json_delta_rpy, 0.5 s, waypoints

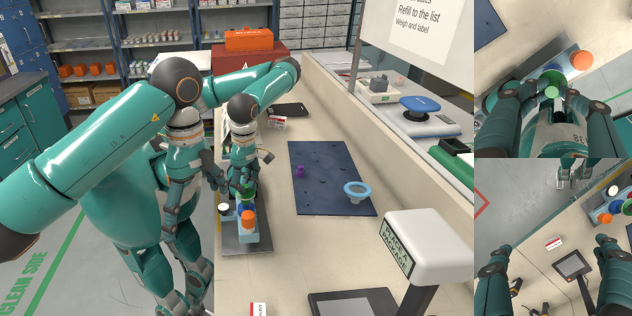R 384 -214 325, 0 0 -100, 0 100 0, 126, tips 0 -75 146, 12 74 147, -12 74 147. L 339 37 182, -1 2 -100, -5 -100 -2, 12, tips 0 15 145, 12 -13 146, -12 -13 146. Base. Camera 671 -517 694, -45 71 -54, 86 51 -5

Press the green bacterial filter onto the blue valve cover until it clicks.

{"right": {"position": {"x": 0.3, "y": 0.1, "z": -0.8}, "rotation": {"roll": 0.2, "pitch": -0.1, "yaw": 0.0}}, "left": {"position": {"x": 0.0, "y": -0.1, "z": -15.8}, "rotation": {"roll": -0.8, "pitch": -0.2, "yaw": -0.5}, "grip": 0.00, "thumb": {"thumb_x": 0.0, "thumb_y": -13.9, "thumb_z": -6.0}, "index": {"index_x": 0.0, "index_y": 10.4, "index_z": -4.5}, "middle": {"middle_x": 0.0, "middle_y": 10.6, "middle_z": -4.6}}, "base": {"forward": -0.2, "left": -0.2, "turn_left": 0.0}}
